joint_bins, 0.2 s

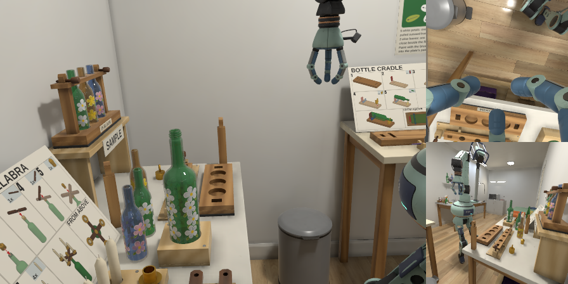R joints 38 -2 122 5 54 -131, 275 -210 342, 0 0 -100, 0 100 0, 35, tips 0 -28 146, 21 12 146, -21 12 146. Torso joints 290. Base. Camera 229 902 507, 34 -89 -31, -94 -34 -6

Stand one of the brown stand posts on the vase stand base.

129 126 129 128 128 127 72 128 128 129 130 129 129 126 129 129 128 173 118 145
